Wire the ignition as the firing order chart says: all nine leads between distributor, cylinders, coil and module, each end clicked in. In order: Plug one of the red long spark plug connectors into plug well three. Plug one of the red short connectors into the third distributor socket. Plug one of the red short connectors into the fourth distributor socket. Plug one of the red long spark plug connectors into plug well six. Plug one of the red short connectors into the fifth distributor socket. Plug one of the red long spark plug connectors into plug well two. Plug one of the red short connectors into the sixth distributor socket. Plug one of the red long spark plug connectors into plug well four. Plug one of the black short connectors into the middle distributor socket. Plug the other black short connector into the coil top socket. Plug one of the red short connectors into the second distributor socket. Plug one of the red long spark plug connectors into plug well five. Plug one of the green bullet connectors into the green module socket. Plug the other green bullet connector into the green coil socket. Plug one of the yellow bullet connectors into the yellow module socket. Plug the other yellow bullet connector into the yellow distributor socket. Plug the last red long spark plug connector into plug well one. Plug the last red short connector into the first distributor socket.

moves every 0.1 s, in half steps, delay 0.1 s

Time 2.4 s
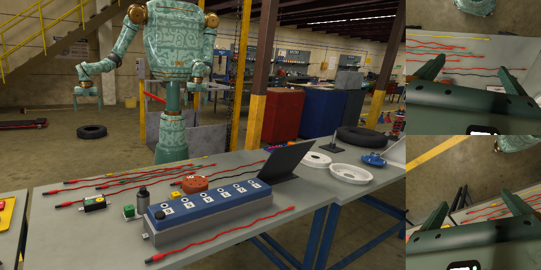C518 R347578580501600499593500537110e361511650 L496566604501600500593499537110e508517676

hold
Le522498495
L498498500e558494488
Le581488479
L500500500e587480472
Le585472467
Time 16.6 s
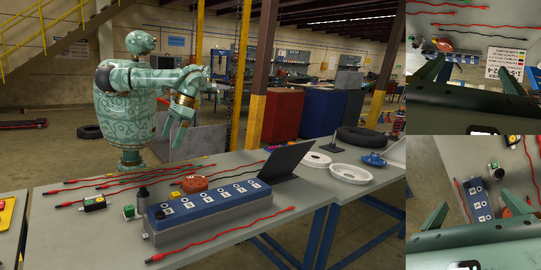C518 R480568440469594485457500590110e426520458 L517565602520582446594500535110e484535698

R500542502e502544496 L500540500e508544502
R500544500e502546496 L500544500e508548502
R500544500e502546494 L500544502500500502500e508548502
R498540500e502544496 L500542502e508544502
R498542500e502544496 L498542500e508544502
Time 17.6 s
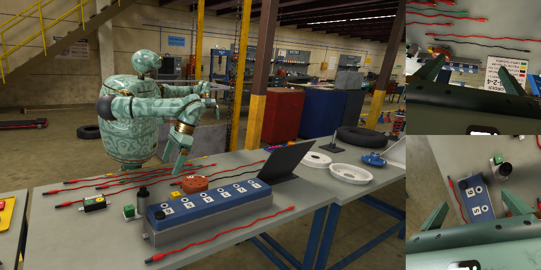C518 R481591441468594485457499590110e426544456 L517588602520582446594501535110e488559699

R498534500e500538496 L500534500e510536502
R500538500e500542494 L500536500e510540502
R500538500e500540494 L498538500e510542502
R498536500e500540494 L498538500e510540504
R498538502e500544494 L498538502e510542504
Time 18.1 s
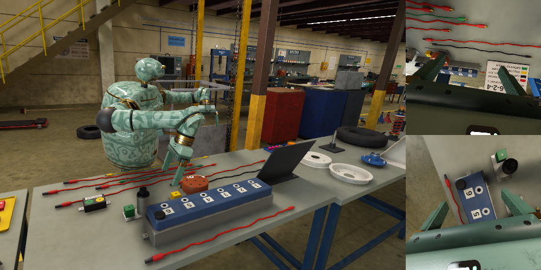C518 R480601440468594485457500590110e426554454 L517598602520582446593501536110e490569699

R500538500e500544494 L500538500e512542502
R500536500e500544494 L500536500e512540502
R498532500e498542494 L498532500e512538502
R498526500500500498500e498538496 L496524500500500498500e512534502
R498518502e498528496 L498516500e510526502
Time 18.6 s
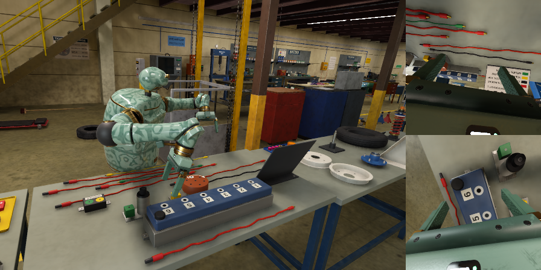C518 R480610440468594485457500590110e426566453 L517608602520582446594501535110e494580700

L498508502
hold
R496500500
hold
hold
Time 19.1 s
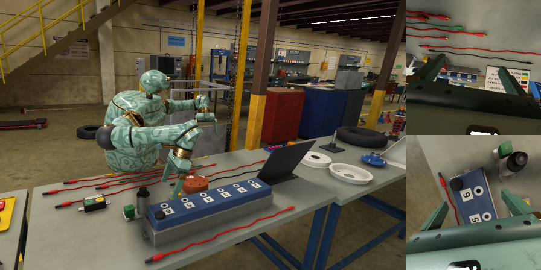C518 R480612441469594485457500590110e425570452 L517609602520582446593500535110e495584700

hold
R510498496
R520498489 L500498502
R529498477 L504498504
R529498463 L504498504
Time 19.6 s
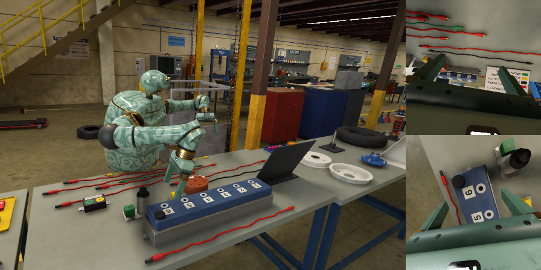C518 R483612439469594485457500590110e428569453 L517609602520582446593500535110e495584700

R510498446 L504498504
R485498431 L504498504
R457500422 L502500504
R441502422 L502504504
R443510434 L500510502
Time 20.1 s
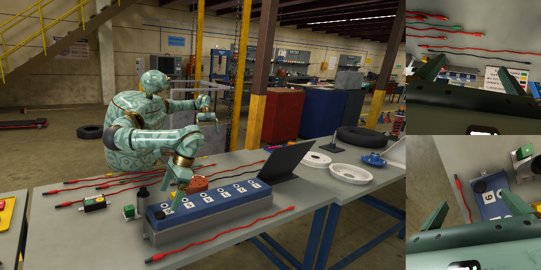C518 R480612422469594486457499590110e431570453 L518609603520582446593500535110e494584701

R458518450 L500518502
R475520469 L500520502
R487516484 L500518502
R494510494 L500510500500498500500
hold
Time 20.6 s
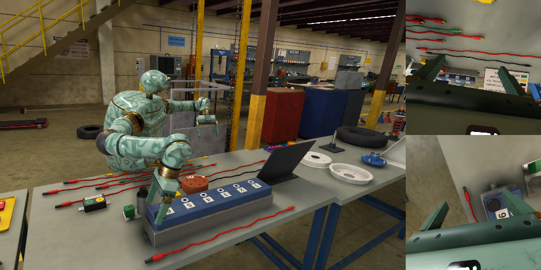C518 R473616412469594485457500590110e425574452 L519613603520582446593500536110e493586702

hold
R500498502
hold
R500500500500498500460
R502502496498498504460
R506506492496500508460
R511512486493500514470
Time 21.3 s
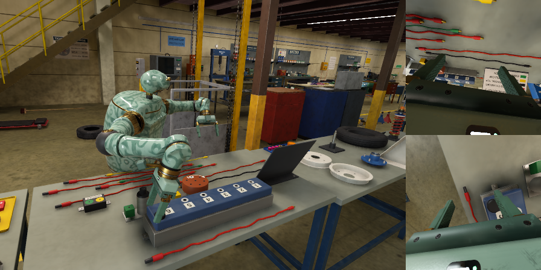C518 R473616411468594484456500590070e426574452 L519614603521582447593500536110e493586701

R515516477489500520500
R515528473489500522500
R515538475489500522500
R511544482491500516500
R506546490494498508500
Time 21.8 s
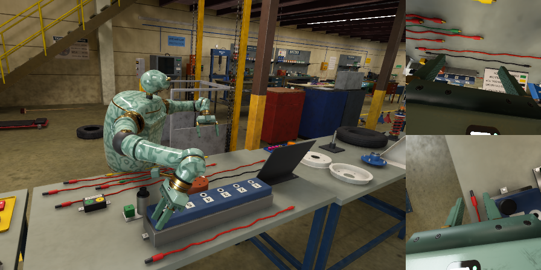C518 R477623406452585477456499590040e440575455 L519614603521582447593500536110e493586701

R502536496
R500524498498500500500
R500512500
R500504500500500500500
hold
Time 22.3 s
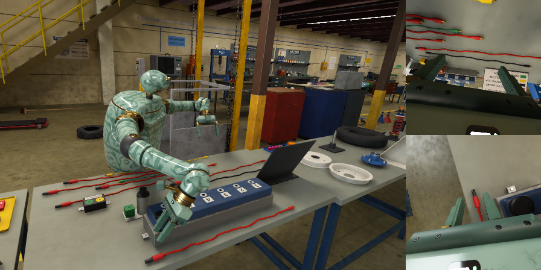C518 R478632404449582475456500590040e445579456 L519614603521582447593500536110e493586701

hold
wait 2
R498498502
R498496502
hold
hold
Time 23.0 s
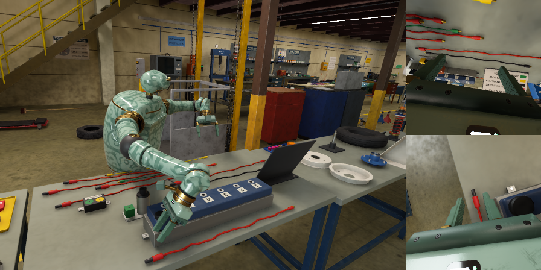C518 R478632404449582475456500590040e444579456 L519614603521582447593500536110e493586701

hold
R500514498
R502530494
R502544494
R502552496500498500500
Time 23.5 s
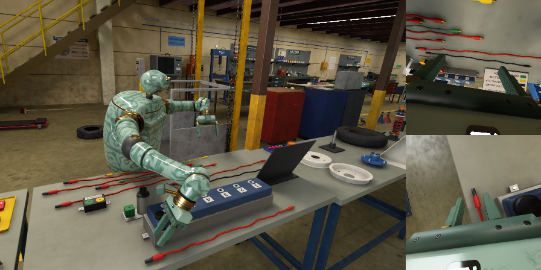C518 R478636404449582475456500590040e446580456 L519614603521582447593500536110e493586701

R500556498
R500554500
R500544500
R498534500
R498522500
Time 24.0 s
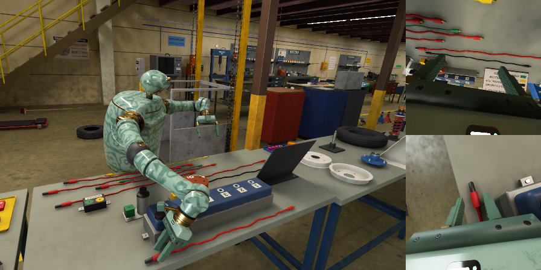C518 R478650403448582475455500590040e449587458 L519614603521582447593500536110e493586701

R500512500
R500506500
hold
hold
hold
R500498500500500500460
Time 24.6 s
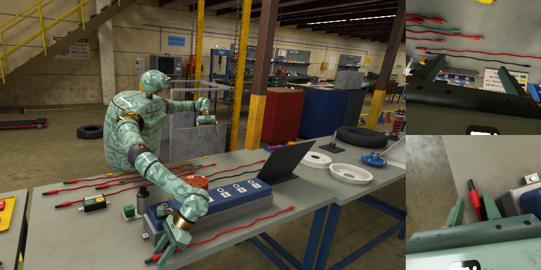C518 R478653403449582475455500589040e450589459 L519614603521582447593500536110e493586701

hold
hold
hold
hold
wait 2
R498492500
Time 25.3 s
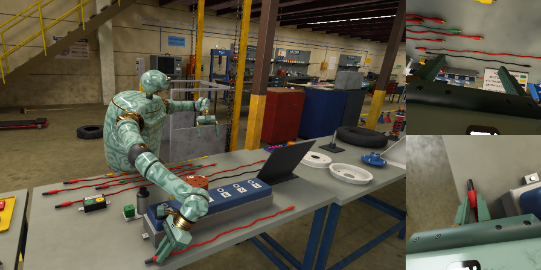C518 R478653403449582475455500589016e450589459 L519614603521582447593500536110e493586701

R498484502
R498472502
R500460500
R500442500
R498430502
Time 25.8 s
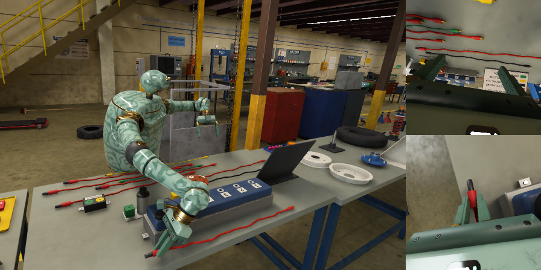C518 R478646403449582475455500589016e448586458 L519614603521582447593500536110e493586701

R500422504502502498500e490462494
R504420508504504494500
R509422514504508490500
R511426518507510486500
R513432523509512480500
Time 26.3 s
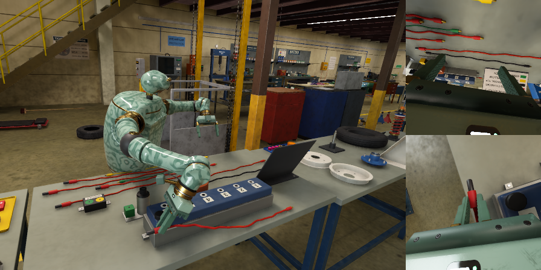C518 R480625405453586478459500591016e444577456 L519614603521582447593500536110e494586701

R517438529511514474500
R519442531511514472500
R523442533511516470500
R523442535511518468500
R523442535511516468500
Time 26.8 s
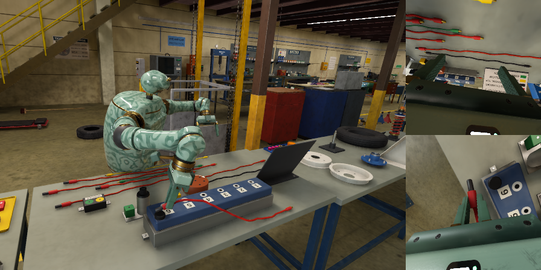C518 R485608413475597492472501596016e439569455 L519614603521582447593500536110e494586701

R523442535509516468500
R523442533507516468500
R523442533507516466500
R523442535505516466500
R523442535505516466500 L498498502
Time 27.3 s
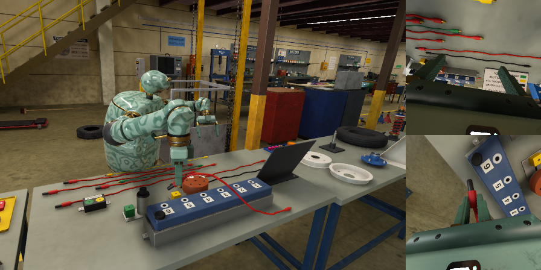C518 R492592423506600500487501599016e431566454 L519614603521582447593500536110e494586701

R523440535505516468500 L498500502500502498500
R523434535503516468500 L498500504498504498500
R523426535501514470500 L498500506498504500500
R524418537499512470500 L498500510498506498500
R522414539499512472500 L498500512496508498500
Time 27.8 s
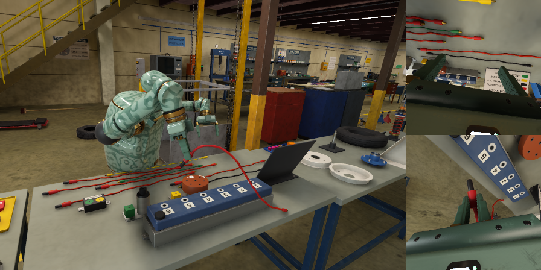C518 R499574432535594499502500600016e424565453 L518614604520581445594500534110e492587703

R522406541499510472500 L498502512494510498500
R522400541499508472500 L499502514494510498500
R520400541499510474500 L497502516494512498500
R520400541497510474500 L497502516494512498500
R520398543497510474500 L497504516494512500500
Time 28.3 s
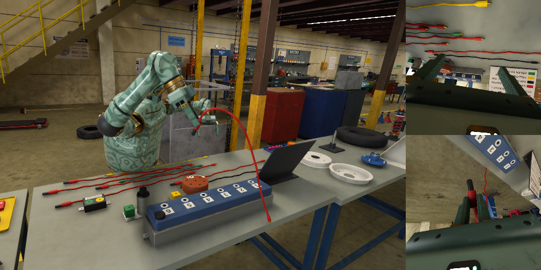C518 R505548443557582493512500599016e426558455 L518614608515578439597500524110e487589707

R522400541495510474500e525466517 L497502516494512498500
R522400541495510474500e533470519 L497502516494512498500
R522400541495508474500 L497502514494512500500
R520400541495508474500 L499502514494512500500
R520400541495510474500 L499502516494512498500
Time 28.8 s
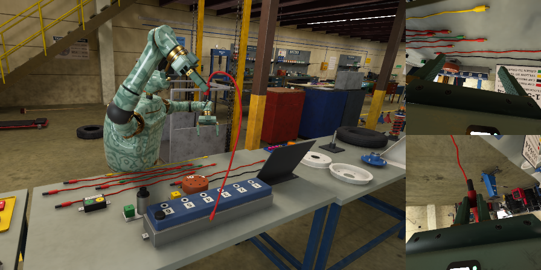C518 R511521455573566485520500598016e433548460 L518615612508574433599500512110e482590712

R516408545493506476500e529464531 L497502516496512498500
R512416552493502478500e529470531 L496502512496510500500
R506434556495494482500e517476523 L498502510496508500500
R499446564497486484500 L498500508496506500500
R489464575498478490500 L498500504498504500500
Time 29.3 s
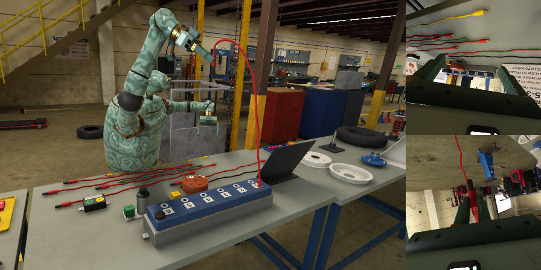C518 R514499469584551482521500598016e440538469 L517616616502571430600500503110e478591714

R483480585500472494500 L498500502
R480492591500466498500 L498500502500502500500
R476498593500462500500e508504502
R476504593500462500500e514508499
R478512595500462500500
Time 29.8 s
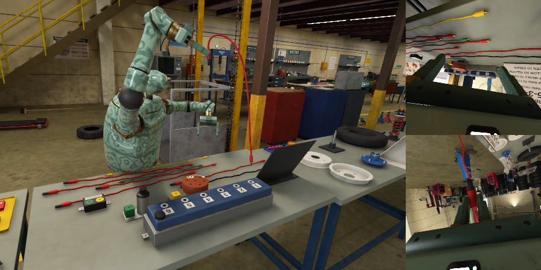C518 R509495493588547507492501600016e441536470 L517616616501571429600500501110e477591714

R476518595500462500500
R476524593502460500500
R476530595502460500500
R478534593500462502500
R478532587500464502500
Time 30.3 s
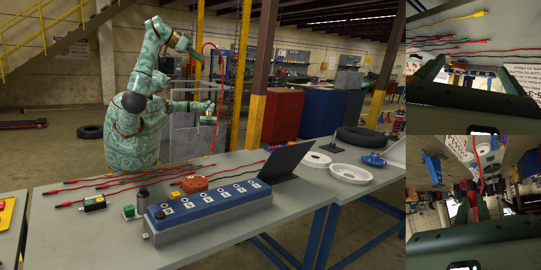C518 R503502518580547536458500591016e444540469 L517616616501571429600500501110e477591714

R479530581500466500500
R483526565500472500500
R486520551502478500500
R491514534502486500500
R495508520500492500500
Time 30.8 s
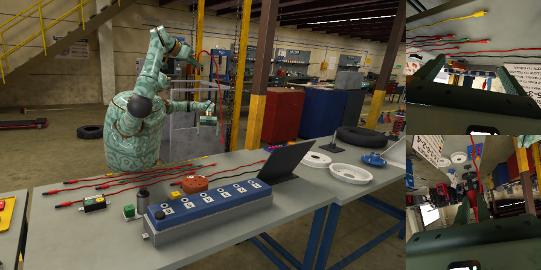C518 R498509536568547556437500578016e449543469 L517616616501571429600500501110e477591714

R496502510
R496500504500498500500
hold
hold
R500498498
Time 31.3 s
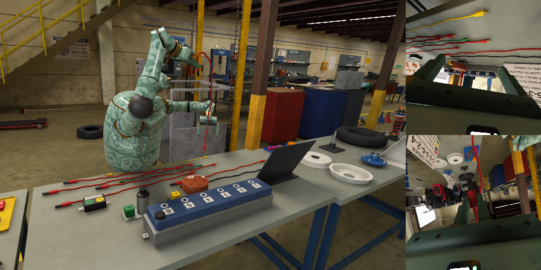C518 R498510538567548557435500576016e450544469 L517616616501571429600500501110e477591714

hold
hold
hold
hold
hold
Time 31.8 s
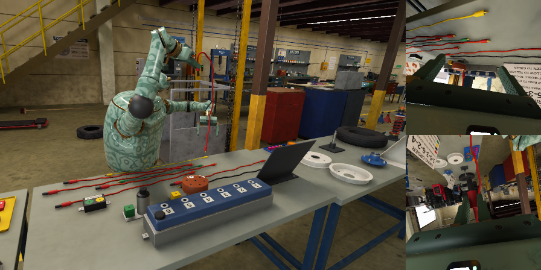C518 R498509538567548557435500576016e450544469 L517616616501571429600500501110e477591714

hold
hold
hold
hold
hold
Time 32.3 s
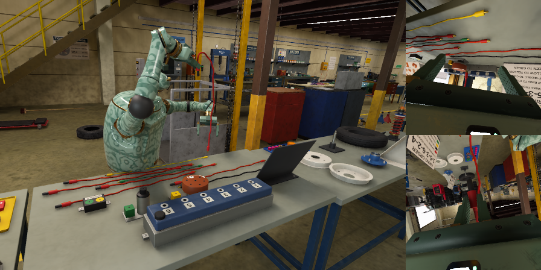C518 R498509538567548557435500576016e450544469 L517616616501571429600500501110e477591714

hold
hold
hold
hold
hold
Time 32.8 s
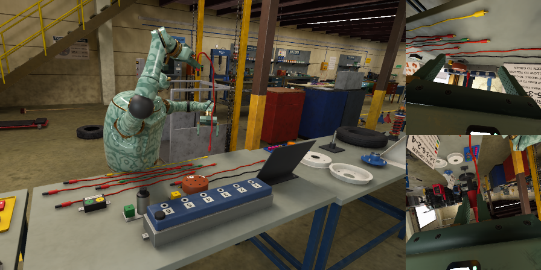C518 R498509538567548557435500576016e450544469 L517616616501571429600500501110e477591714

hold
hold
hold
hold
hold
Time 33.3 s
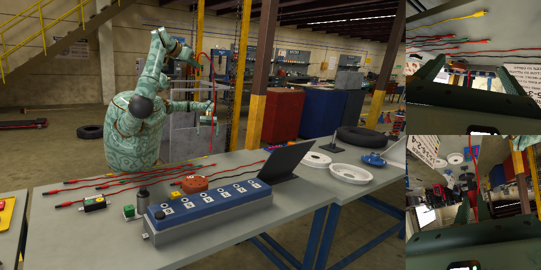C518 R498509538567548557435500576016e450544469 L517616616501571429600500501110e477591714

hold
hold
hold
hold
hold
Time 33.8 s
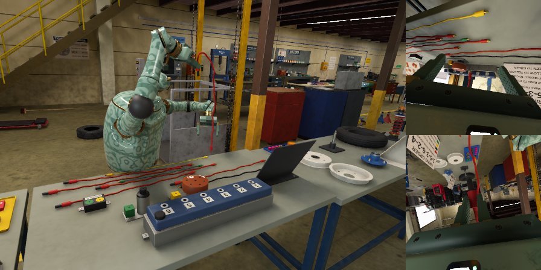C518 R498509538567548557435500576016e450544469 L517616616501571429600500501110e477591714

hold
hold
hold
hold
hold
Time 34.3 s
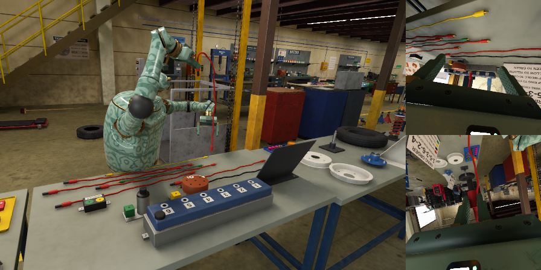C518 R498509538567548557435500576016e450544469 L517616616501571429600500501110e477591714

hold
hold
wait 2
R498504500 L498502496500498500500
R498514500 L498508490
R498526500 L495518480500496500500
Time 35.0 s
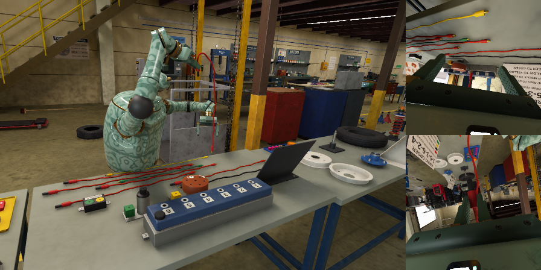C518 R498510538567548557435500576015e450544469 L517617616501571429600500502110e477591714

R500538500 L493524472500494500500
R500548500 L491530464500492500500
R498554500 L490536460500490500500
R498556500 L490538460500490500500
R498558500 L490538460500490500500
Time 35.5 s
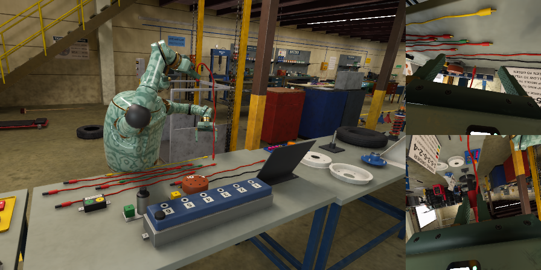C518 R498523538567547557435500576015e448552464 L515625607506571430600500509110e481595711

R500558500 L490536460500490498500
R500554500 L490536460500492500500
R498550500 L493532464500492500500
R498544502 L493528470500492500500
R498530502 L493518478
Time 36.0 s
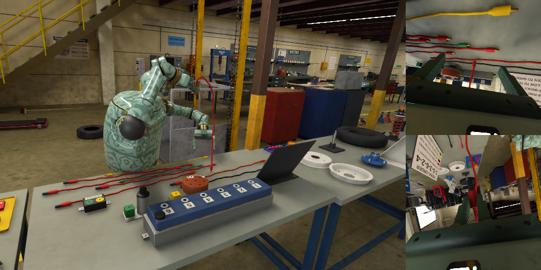C518 R498538538567547557435500576015e444562459 L513635596512571431599500517110e487603704

R498516500 L495510486500498500500
R498506500 L498506494500498500500
hold
hold
hold
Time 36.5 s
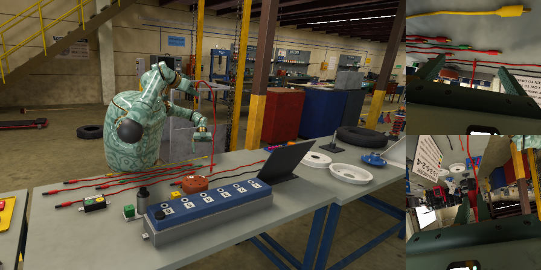C518 R498541538567548557435500576015e442564457 L512638594513571431598500519110e488606702

hold
L505504486498500498460
L513512467498500498460
R500500500 L522522447500500500460
L527528433500500500464
